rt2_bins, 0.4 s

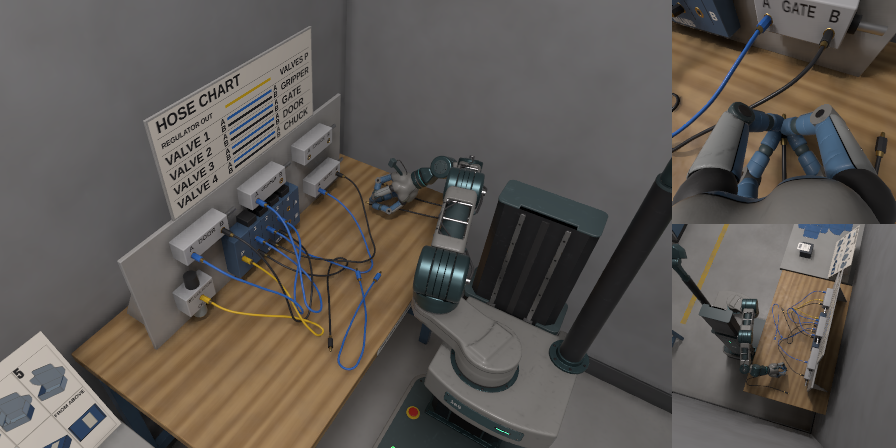R -349 -526 64, 31 -72 -61, -82 12 -56, 11, tips 0 -12 151, 5 0 148, 0 18 154, -18 0 154. Base. Camera 788 41 1146, -62 -39 -69, -54 84 1

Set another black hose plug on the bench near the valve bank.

0 128 129 131 129 128 129 255 128 128 128 128 128 128 128 128 128 128 128 128 128 128 128
